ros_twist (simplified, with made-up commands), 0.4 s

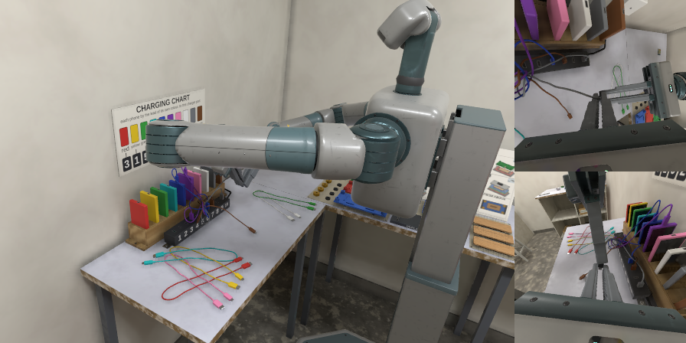R 555 -54 149, -1 82 -57, 95 -16 -25, 12. L 563 -30 167, 0 -57 -82, 0 -82 57, 7. Base. Camera -51 961 733, 44 -80 -41, -86 -50 6

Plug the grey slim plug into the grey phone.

right_twist: {linear: {x: -0.002, y: -0.001, z: -0.001}, angular: {x: 0.01, y: 0.00, z: 0.00}}
right_gripper: {position: 0.030}
left_twist: {linear: {x: 0.000, y: 0.000, z: 0.000}, angular: {x: 0.00, y: 0.00, z: 0.00}}
left_gripper: {position: 0.000}
cmd_vel: {linear: {x: 0.000, y: 0.000}, angular: {z: 0.000}}
